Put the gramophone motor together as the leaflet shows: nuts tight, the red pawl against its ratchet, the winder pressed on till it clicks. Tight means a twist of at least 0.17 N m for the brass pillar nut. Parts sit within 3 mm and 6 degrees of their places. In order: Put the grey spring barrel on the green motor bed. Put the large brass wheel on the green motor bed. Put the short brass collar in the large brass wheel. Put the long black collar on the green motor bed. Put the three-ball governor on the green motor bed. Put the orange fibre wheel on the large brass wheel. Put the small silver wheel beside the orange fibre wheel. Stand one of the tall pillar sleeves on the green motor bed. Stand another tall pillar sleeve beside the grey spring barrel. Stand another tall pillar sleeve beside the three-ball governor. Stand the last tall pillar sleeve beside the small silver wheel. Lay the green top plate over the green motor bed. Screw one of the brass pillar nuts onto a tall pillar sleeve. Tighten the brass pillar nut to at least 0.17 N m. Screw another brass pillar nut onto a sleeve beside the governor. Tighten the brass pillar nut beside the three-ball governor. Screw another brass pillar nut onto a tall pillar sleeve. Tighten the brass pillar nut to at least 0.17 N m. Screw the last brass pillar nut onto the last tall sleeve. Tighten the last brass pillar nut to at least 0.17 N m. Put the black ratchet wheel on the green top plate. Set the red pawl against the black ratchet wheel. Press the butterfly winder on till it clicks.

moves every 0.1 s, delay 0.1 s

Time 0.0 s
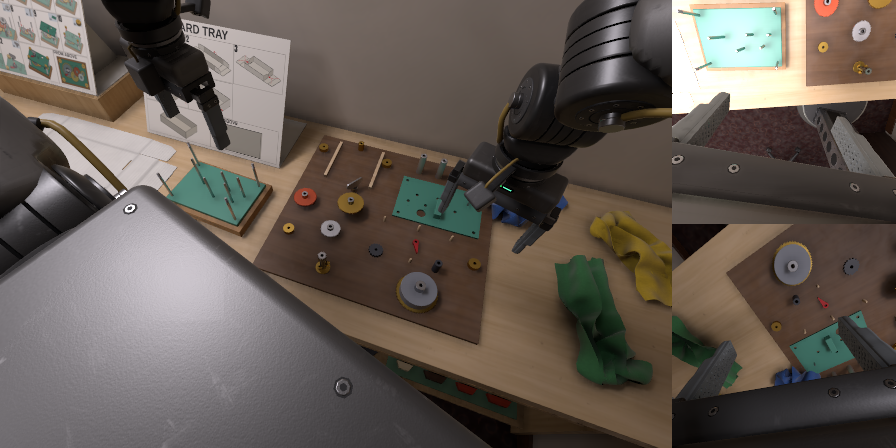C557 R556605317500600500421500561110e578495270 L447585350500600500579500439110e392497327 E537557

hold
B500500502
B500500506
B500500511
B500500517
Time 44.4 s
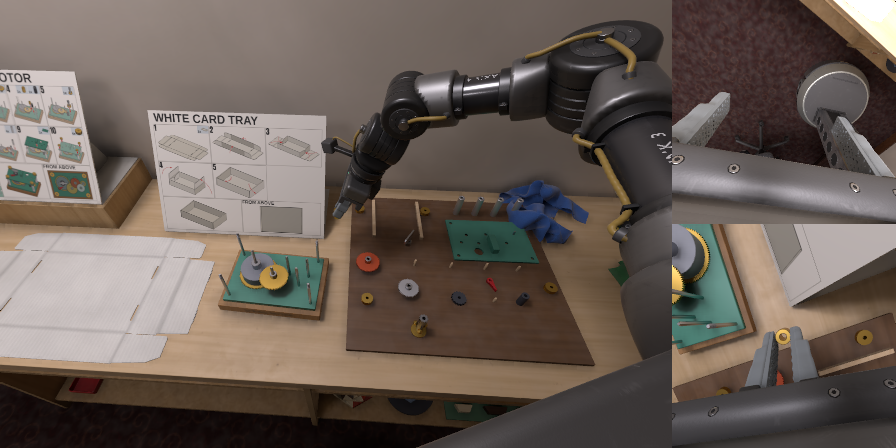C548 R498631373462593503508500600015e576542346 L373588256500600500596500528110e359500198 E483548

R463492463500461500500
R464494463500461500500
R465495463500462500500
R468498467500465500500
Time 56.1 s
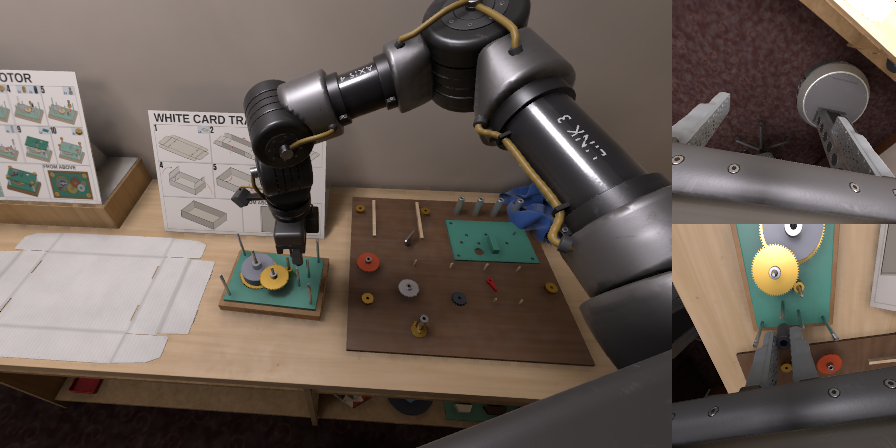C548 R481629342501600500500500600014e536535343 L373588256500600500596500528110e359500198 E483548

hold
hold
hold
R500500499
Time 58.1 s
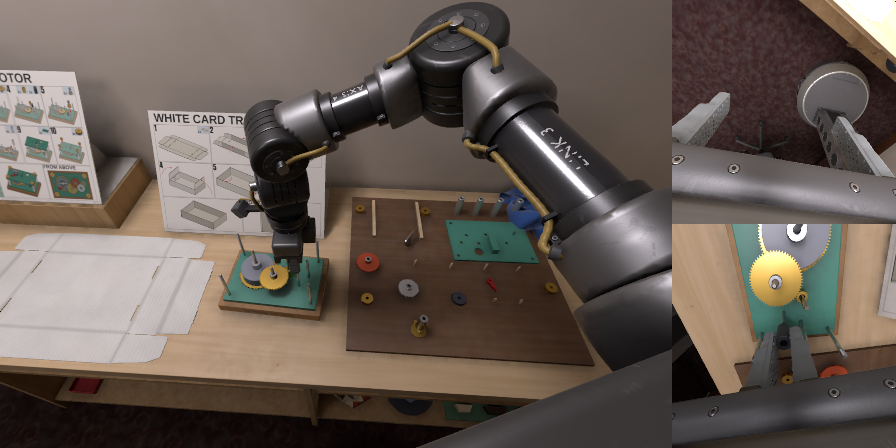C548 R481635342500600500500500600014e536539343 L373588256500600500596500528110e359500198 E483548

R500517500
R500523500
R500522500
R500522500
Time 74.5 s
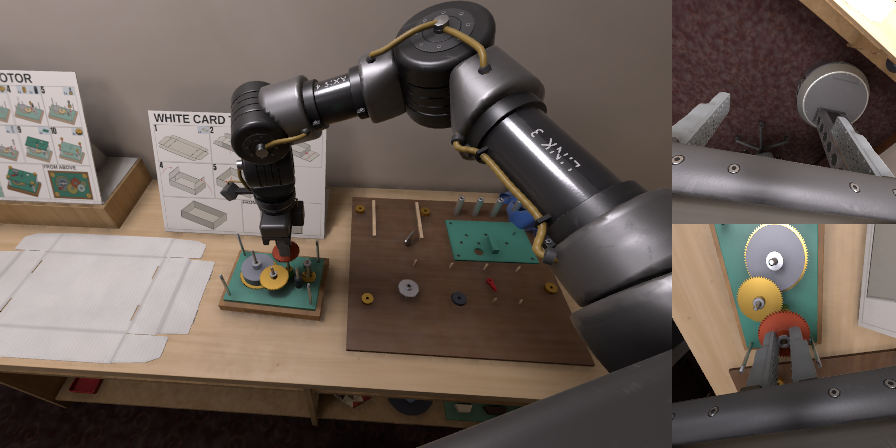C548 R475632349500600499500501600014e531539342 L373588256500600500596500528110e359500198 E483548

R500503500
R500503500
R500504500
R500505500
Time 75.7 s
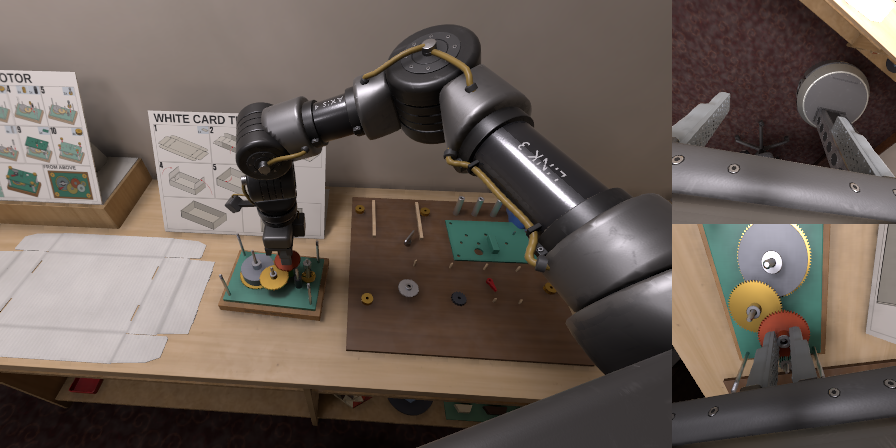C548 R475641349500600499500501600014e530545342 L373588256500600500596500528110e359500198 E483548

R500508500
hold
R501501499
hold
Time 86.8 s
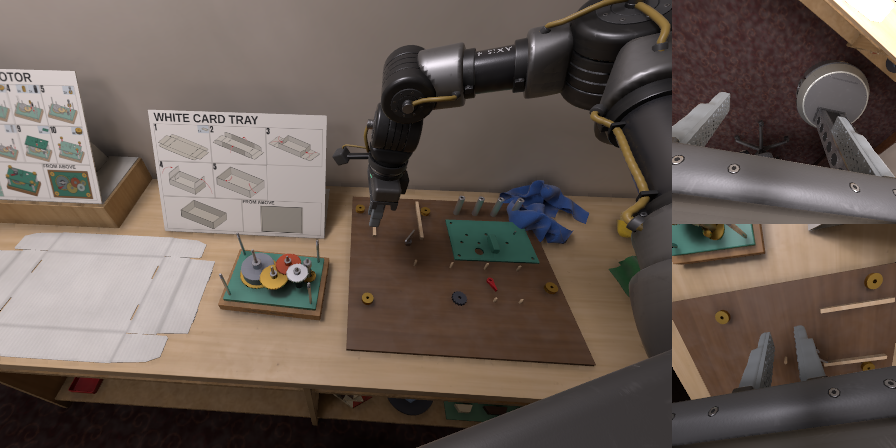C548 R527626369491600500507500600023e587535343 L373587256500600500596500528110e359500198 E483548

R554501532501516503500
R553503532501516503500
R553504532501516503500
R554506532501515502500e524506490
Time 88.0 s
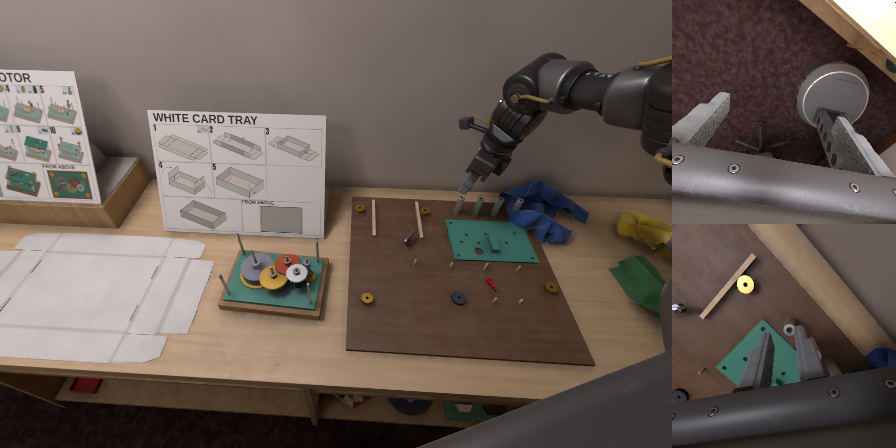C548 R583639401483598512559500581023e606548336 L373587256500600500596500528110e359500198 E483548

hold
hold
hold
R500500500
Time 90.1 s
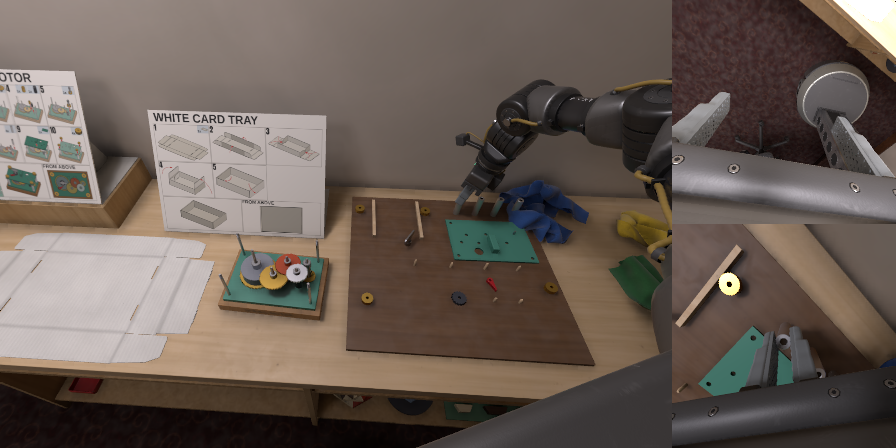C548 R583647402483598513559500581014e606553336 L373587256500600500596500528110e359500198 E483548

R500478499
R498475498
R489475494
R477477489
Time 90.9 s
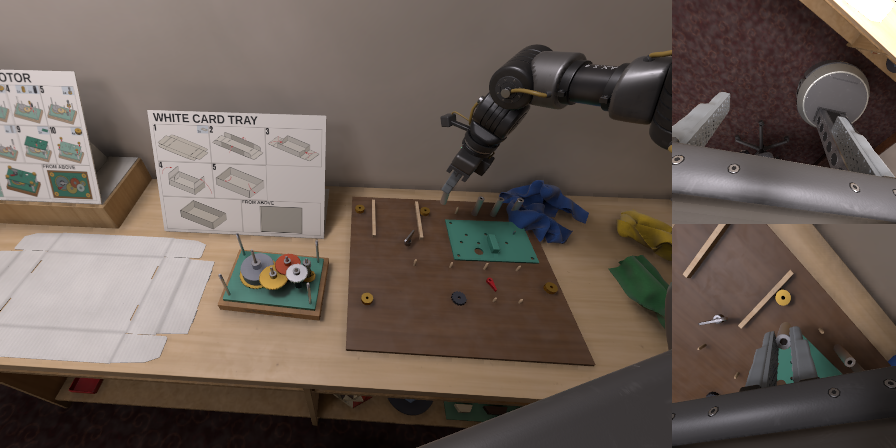C548 R564630392483598512558500581014e607542335 L373587256500600500596500528110e359500198 E483548

R443487473
R443488473500499500500
R445489474500498500500
R444490474
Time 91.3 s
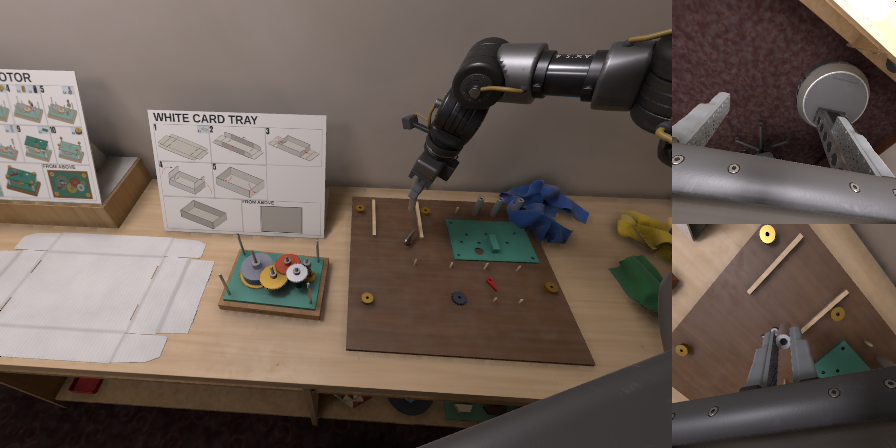C548 R540625382483598512557499582014e599539339 L373587256500600500596500528110e359500198 E483548

R443490473499498501500
R442491472e460492512
R443491473
R443492473500499500500
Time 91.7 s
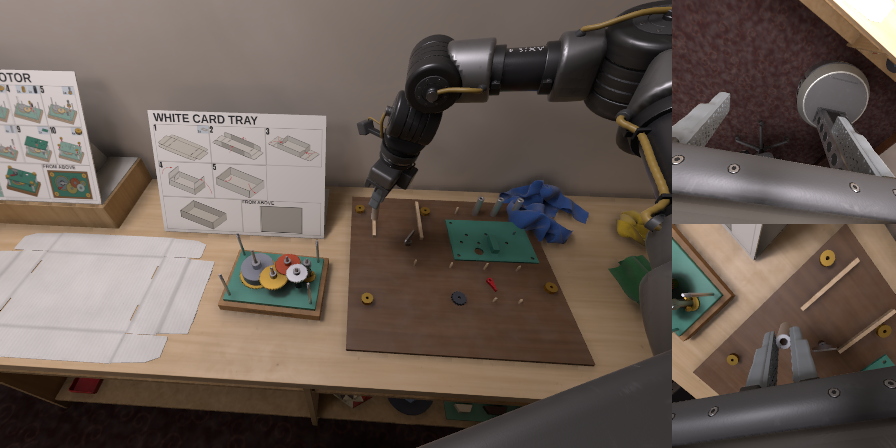C548 R517621371482598512555500583014e584537343 L373588256500600500596500528110e359500198 E483548

R443493473500498500500
R443493473
R443493473500499500500
R444494473500498500500e446493499
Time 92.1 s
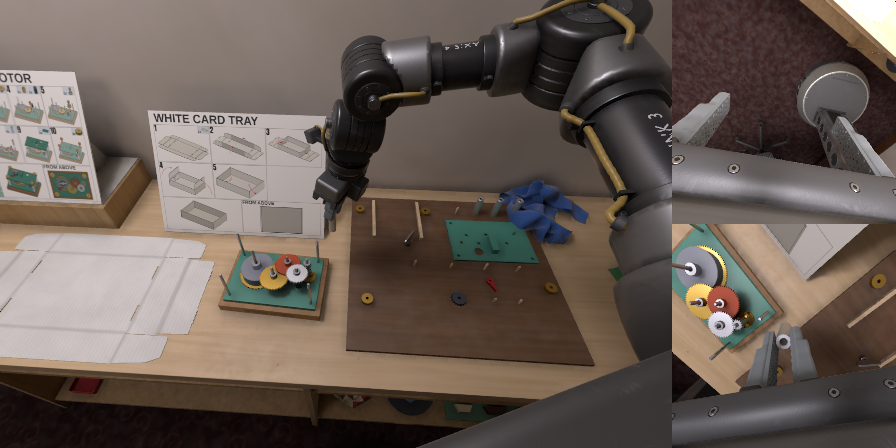C548 R493619360483598511554500584014e563535346 L373588256500600500596500528110e359500198 E483548

R444495473
R444495473
R443497473500499501500
R443497473500498501500
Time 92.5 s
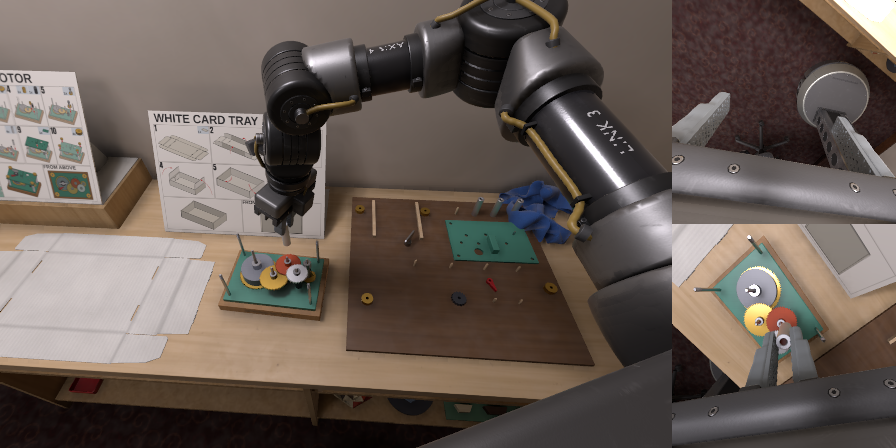C548 R470617349482598511552500585014e541533344 L373588256500600500596500528110e359500198 E483548

R444499473500498500500
R447502474
R456505479500499500500
R467507485
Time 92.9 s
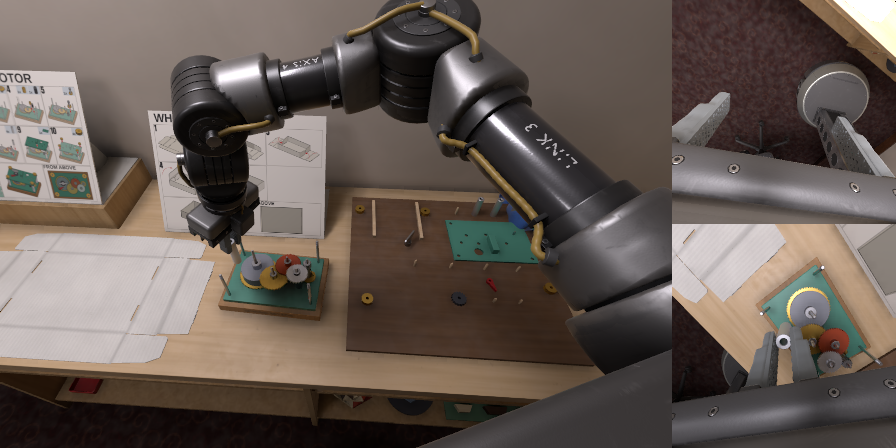C548 R449618339483598510551500586014e519535336 L373588256500600500596500528110e359500199 E483548

R482509492
R494510497
hold
R501502500
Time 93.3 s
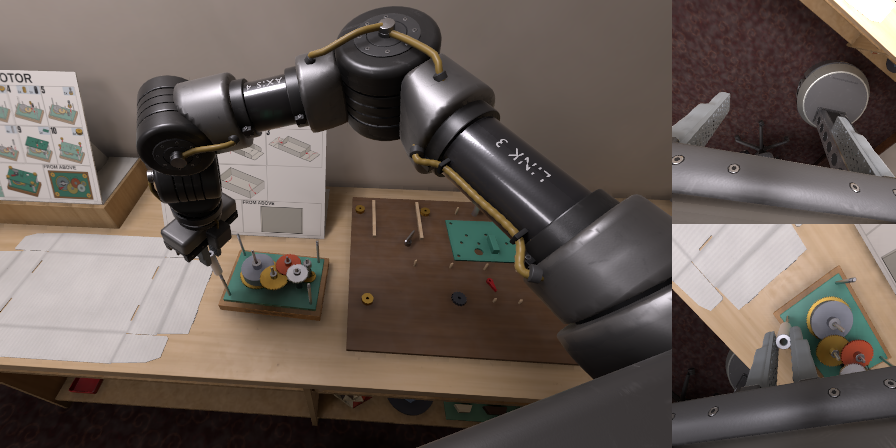C548 R443621337482598510550500586014e514538334 L373588256500600500596500528110e359500198 E483548

R501500500
hold
hold
hold
hold
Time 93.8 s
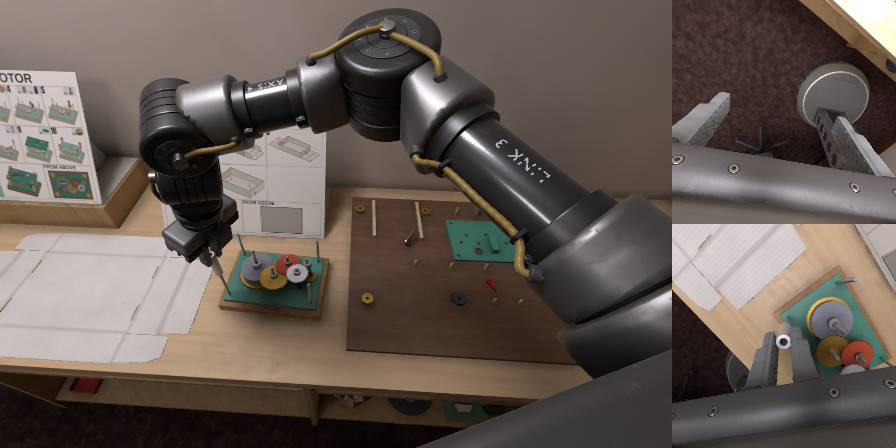C548 R444621337482598510550500586014e514538334 L373588256500600500596500528110e359500198 E483548

hold
R501500500
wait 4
R500500500
R500502500
R500504500
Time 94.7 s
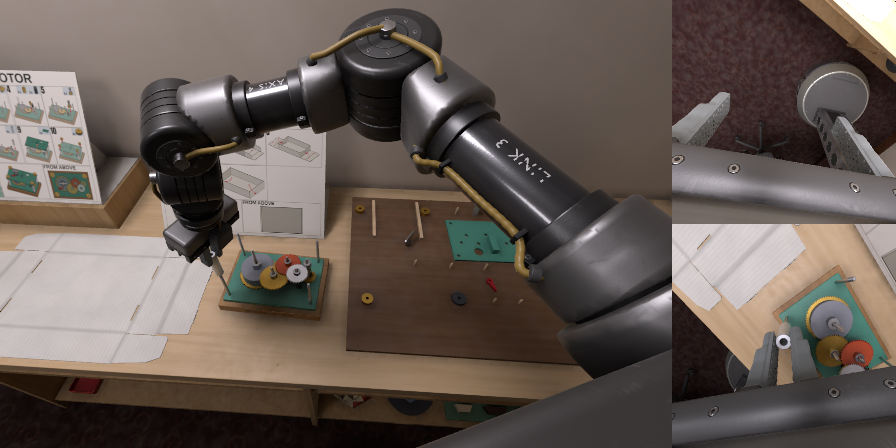C548 R444622337482598510550500586014e515538334 L373588256500600500596500528110e359500198 E483548

R500504500
R500504500
R500503499
R500503499
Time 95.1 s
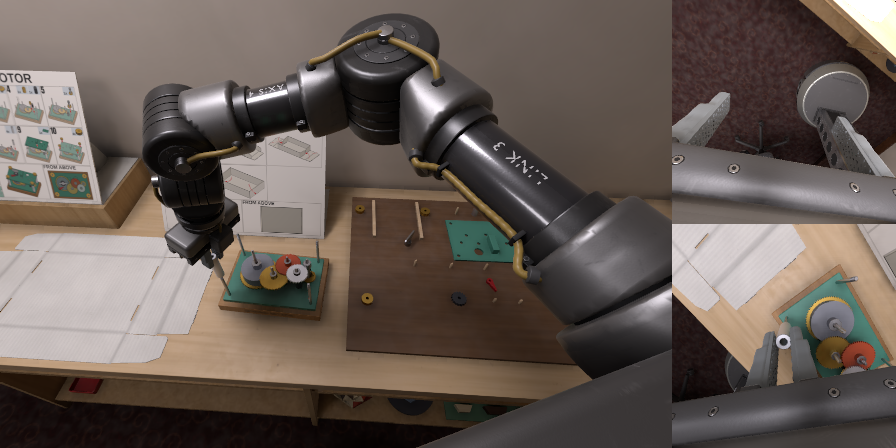C548 R444623337482598510550500586014e514539334 L373588256500600500596500528110e359500198 E483548

R500503500
R500504500
R500504500
hold
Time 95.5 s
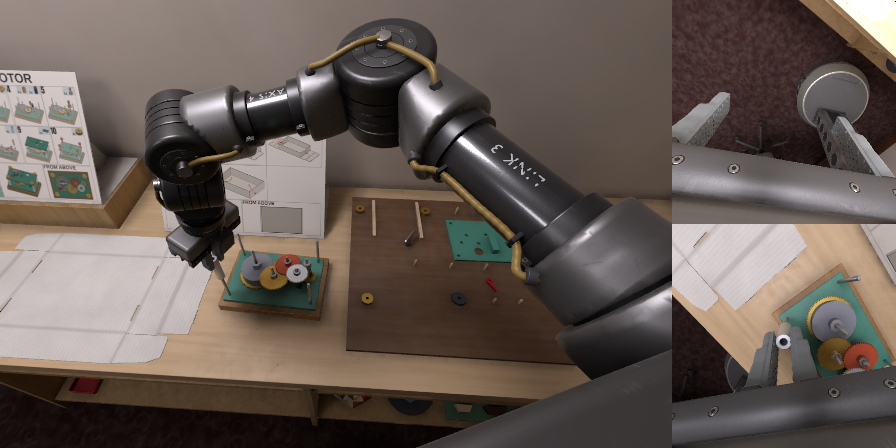C548 R444625337482598510550500586014e514540335 L373588256500600500596500528110e359500198 E483548

hold
hold
R501510500
R501520500
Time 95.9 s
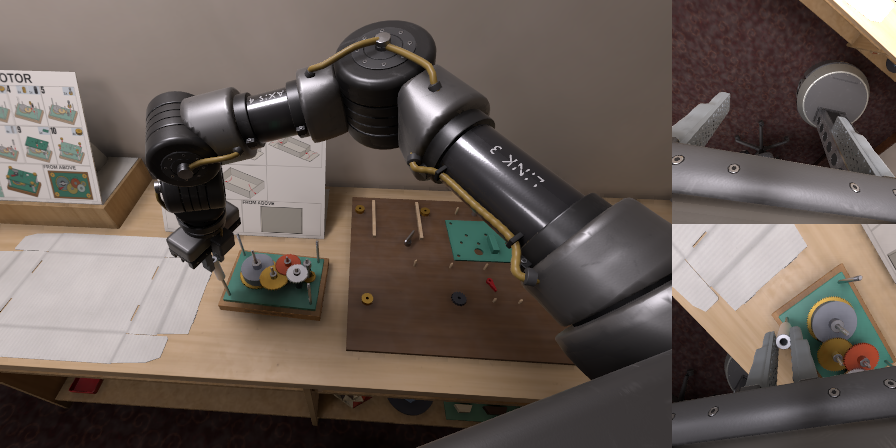C548 R444626337482598510550500586014e514541335 L373588256500600500596500528110e359500198 E483548

R500527500
R500527500
R500527499
R501525500
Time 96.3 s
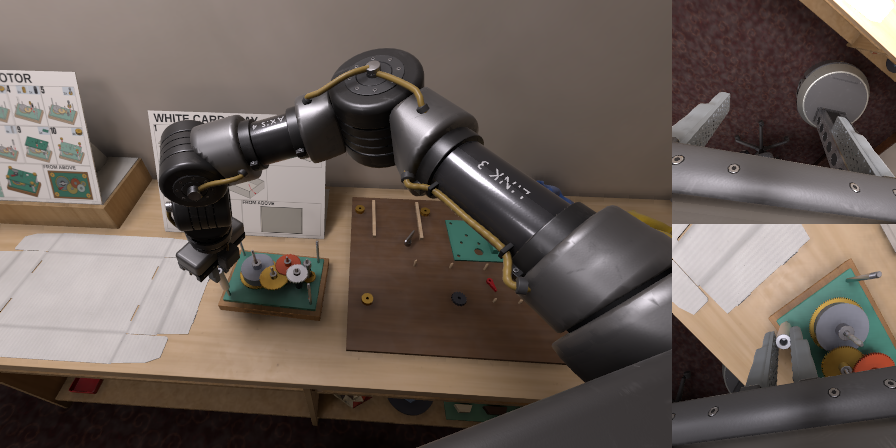C548 R444637337482598510550500586014e513549335 L373588256500600500596500528110e359500198 E483548

R501518500
R501510500
hold
hold
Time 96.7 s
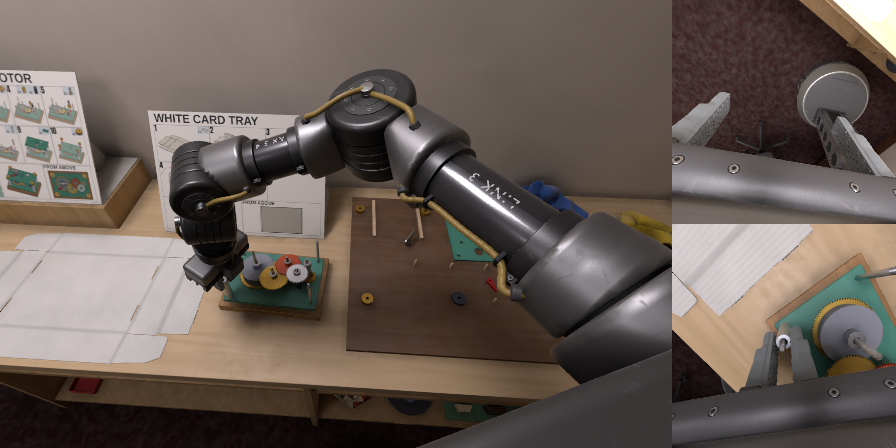C548 R444642337482598510550500586014e513552335 L373588256500600500596500528110e359500198 E483548

R500501500500500500515
hold
hold
hold
R500498500
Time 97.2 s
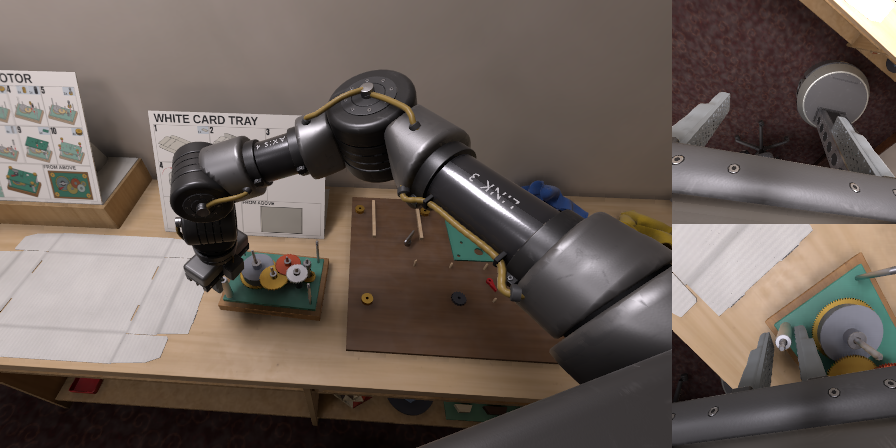C548 R444643337482598510550500586029e513553334 L373588256500600500596500528110e359500198 E483548

R500490500
R501481500e501484500
R501472500
R505469501
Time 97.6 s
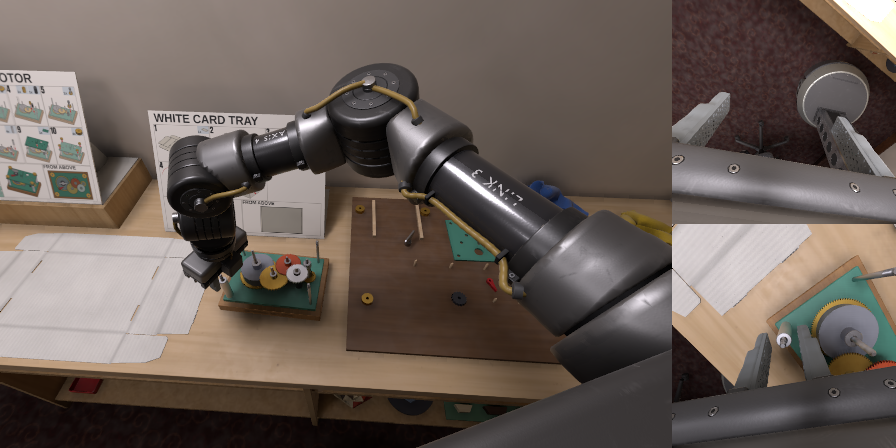C548 R444637337482598510550500586029e513547335 L373588256500600500596500528110e359500198 E483548

R524472510500501500500
R547479520500502500500
R560486526500503500500
R562491527499503500500
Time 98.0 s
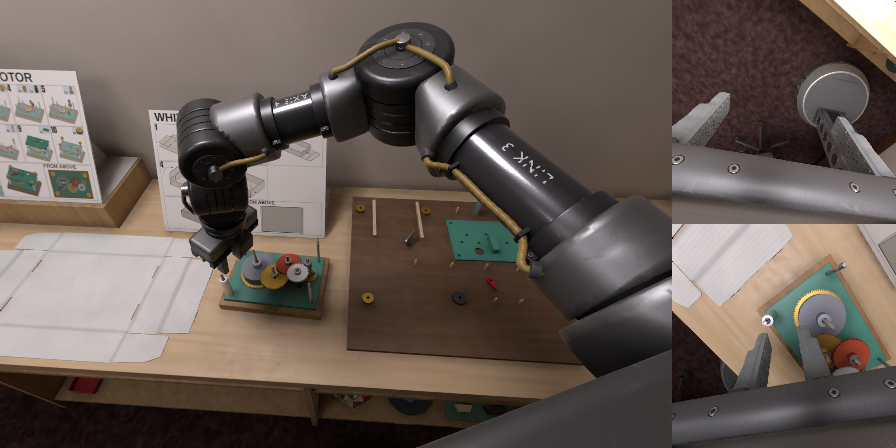C548 R457627342482598511552500585029e530540342 L373588256500600500596500528110e359500198 E483548

R560495526500503500500
R559497525500502499500e558493511
R560498525500502499500
R560499526499503500500
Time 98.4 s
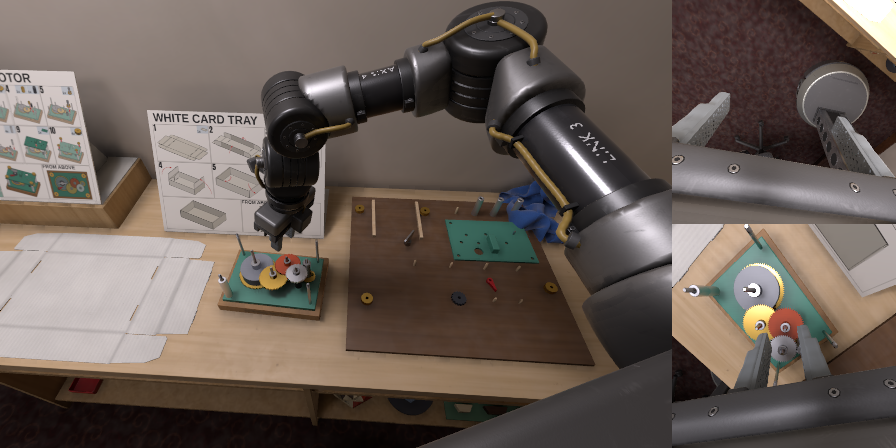C548 R481625353482598512555500584029e554538346 L373588256500600500596500528110e359500198 E483548

R561500526500503500500
R561501526500503500500
R559502525500503499500
R559503526500503499500e551499491
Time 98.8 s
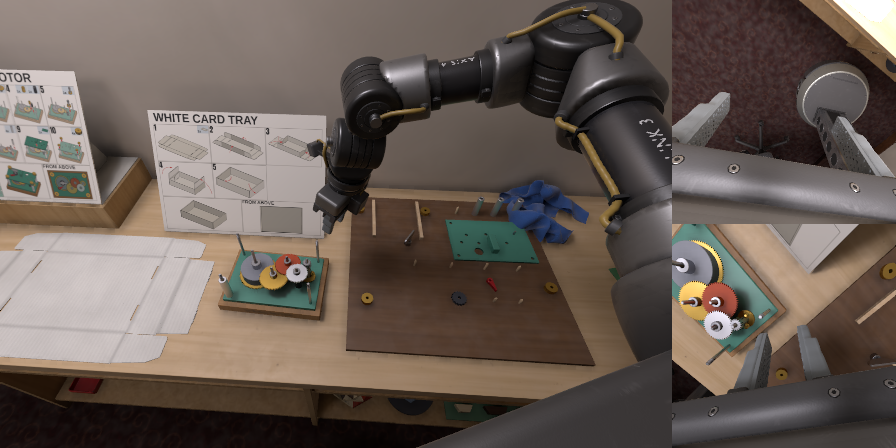C548 R505625363482598512558500581029e577538345 L373587256500600500596500528110e359500198 E483548

R559503525500503500500
R559503525500503500500
R560504525
R560505526500502500500
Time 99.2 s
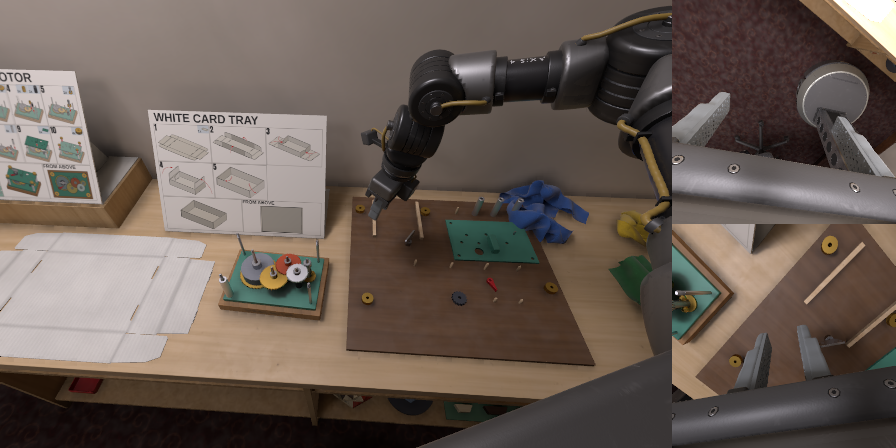C548 R530626373483598513561500579029e596539340 L373588256500600500596500528110e359500198 E483548

R559506526500503500500
R559506526500503499500
R558506525500503499500e525503487
R559507525501503500500e521502488
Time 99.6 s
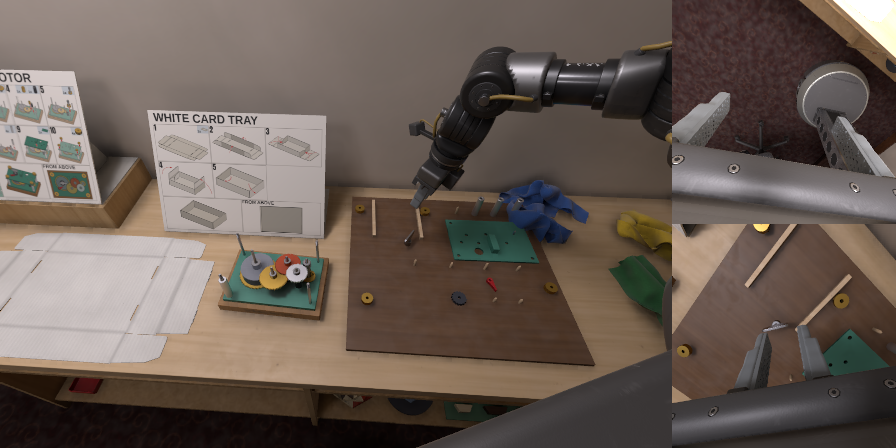C548 R554629383484598513564500577029e609542334 L373588256500600500596500528110e359500198 E483548

R559509525501503500500
R559510525500503500500
R558512524500503500500
R554513523
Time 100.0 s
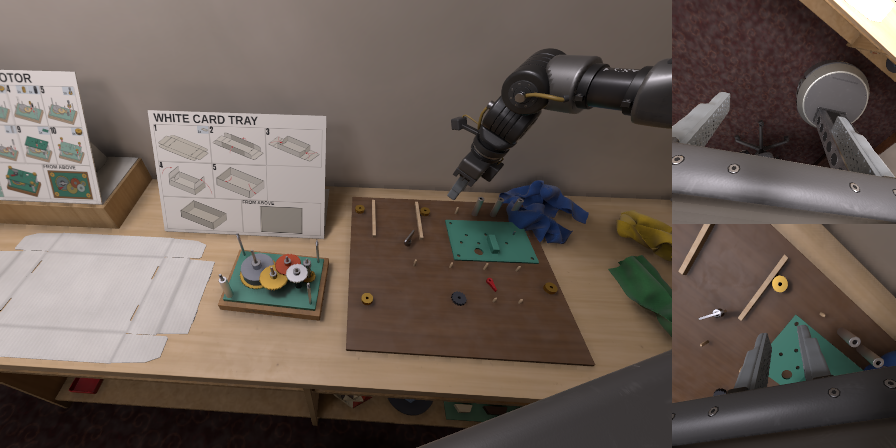C548 R579632394484598514567501574029e614545331 L373588256500600500596500528110e359500198 E483548

R545514519501502499500
R532514514
R518514508
R506512503
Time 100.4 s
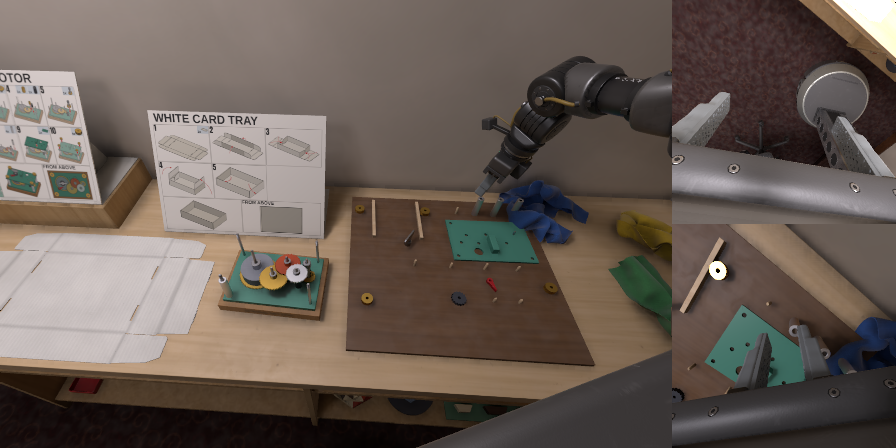C548 R595638400485598515569500573029e613549332 L373588256500600500596500528110e359500198 E483548

R500507500
R500502500500501500500
hold
hold
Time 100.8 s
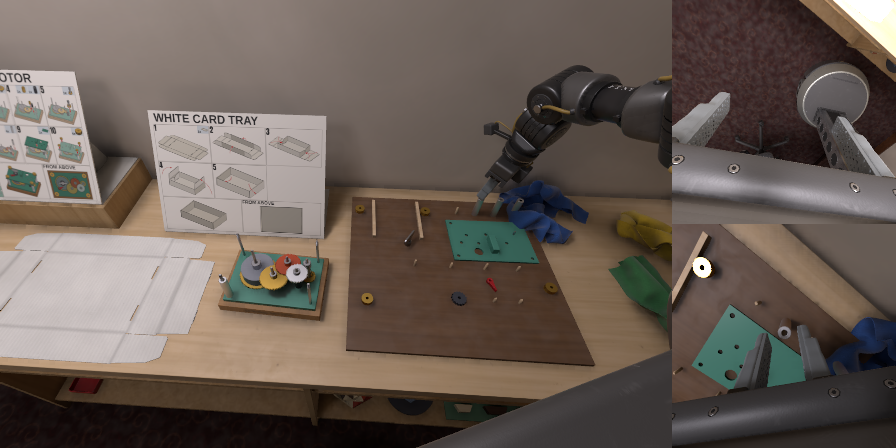C548 R596641401485598515569500572029e612550332 L373588256500600500596500528110e359500198 E483548

hold
hold
hold
R499500500
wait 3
R499509499
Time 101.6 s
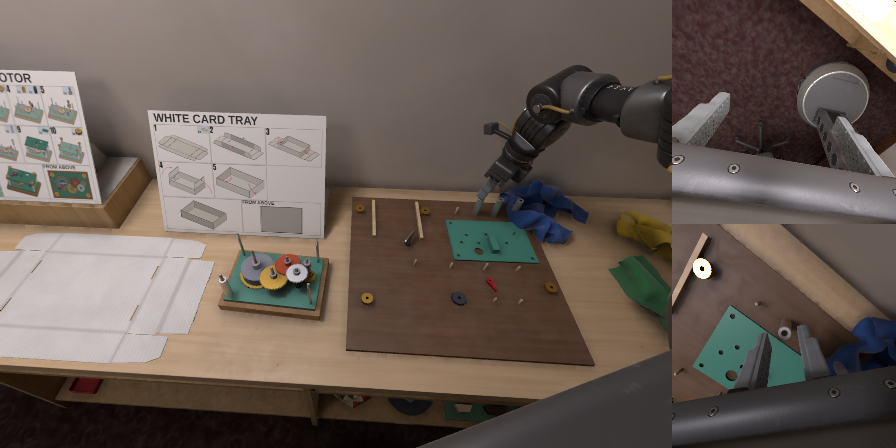C548 R596641401485598515569500572029e612550332 L373588256500600500596500528110e359500198 E483548

R499517499
R500519500
R500515500
R500508500
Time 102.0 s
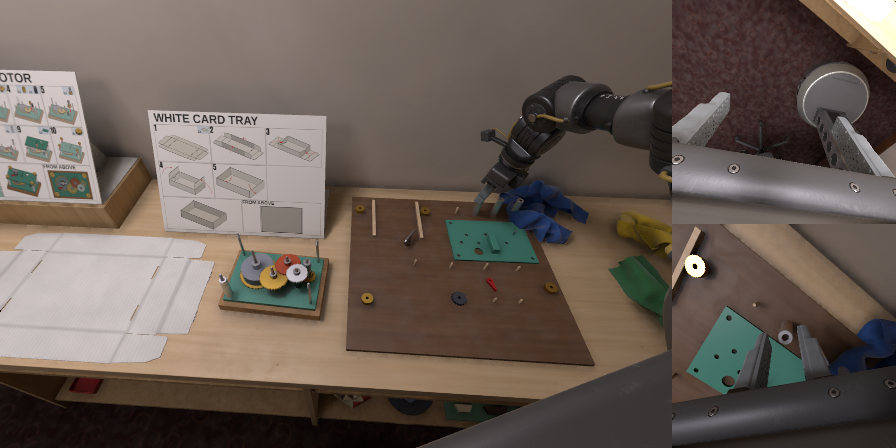C548 R596647401485598515569500572029e611554333 L373588256500600500596500528110e359500198 E483548

hold
hold
R500500500500500500471
hold
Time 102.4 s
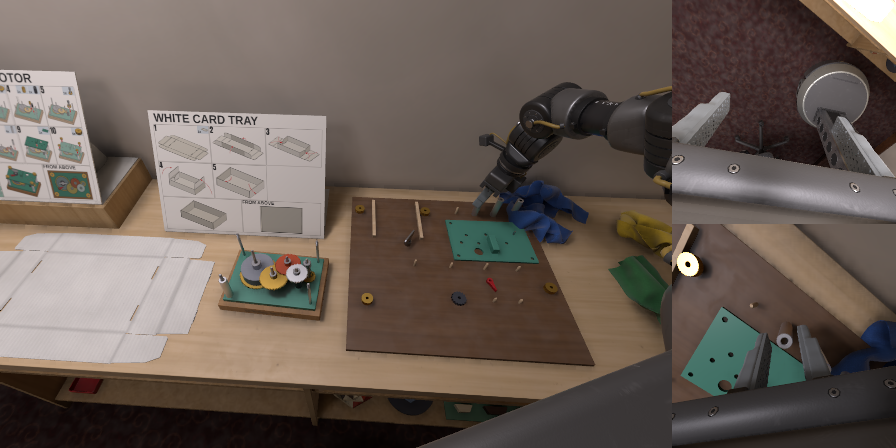C548 R596648401485598515569500572029e611554333 L373588256500600500596500528110e359500198 E483548

hold
hold
hold
hold
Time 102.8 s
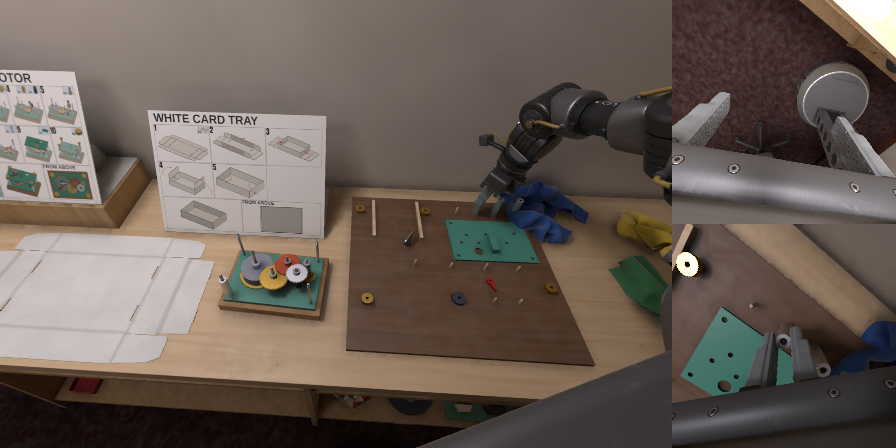C548 R596648401485598515569500572015e611554333 L373588256500600500596500528110e359500198 E483548

R500498500
R500492500
R500484500
R500478500
R498475499
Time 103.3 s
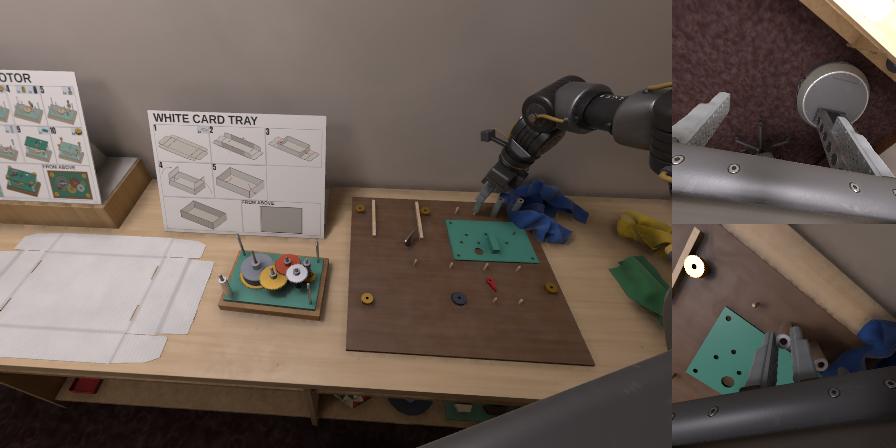C548 R596643401485598515569500572015e612551333 L373588256500600500596500528110e359500198 E483548

R488475496
R475477494
R459479490
R448482486e493485503
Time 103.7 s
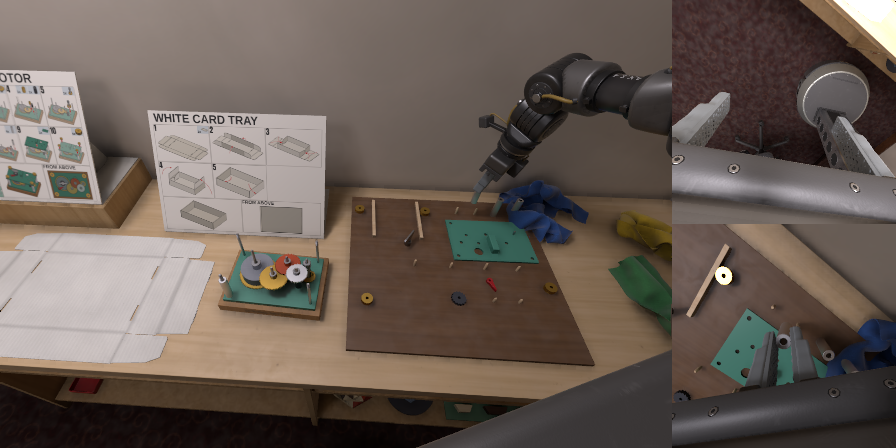C548 R586633398485598515570500572015e613546332 L373588256500600500596500528110e359500198 E483548

R442484485
R441485485
R439487484
R440488484
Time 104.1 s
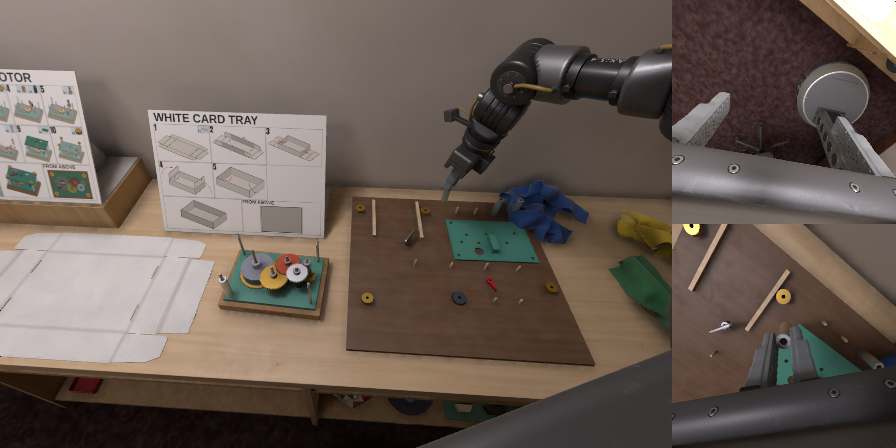C548 R562627392485598515570499572015e607541335 L373587256500600500596500528110e359500198 E483548

R440489484
R439489484
R439491484
R439491484e458493514
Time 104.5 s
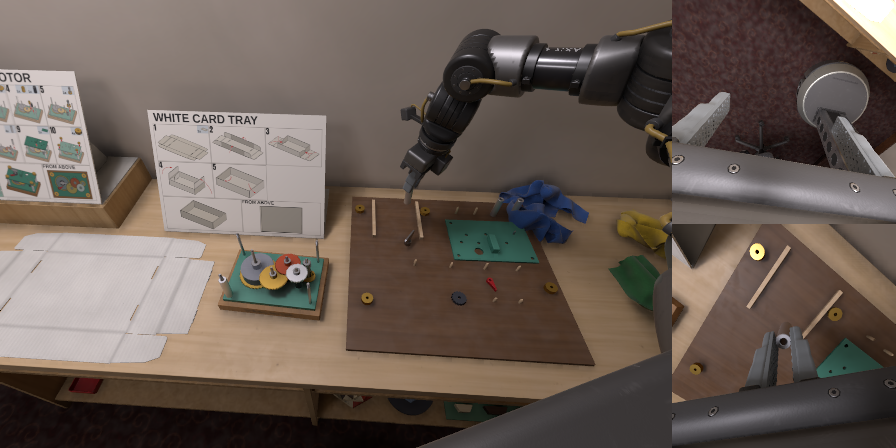C548 R537623386485598515569500572015e594539340 L373587256500600500596500528110e359500198 E483548

R440492484e456491512
R440492484
R440492484
R439493484
